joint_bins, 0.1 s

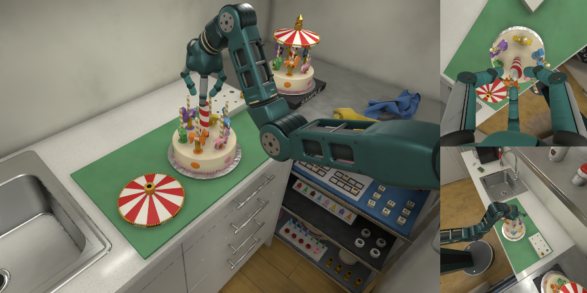R joints 7 54 90 14 -98 163, 655 -51 233, 14 -4 -99, -95 -28 -13, 42, tips 0 -30 152, 25 15 152, -25 14 152. Torso joints 707. Base. Camera 139 409 654, 52 -54 -66, -71 -71 2

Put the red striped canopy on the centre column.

124 129 129 130 124 128 76 128 128 128 128 128 128 128 128 128 128 128 128 128
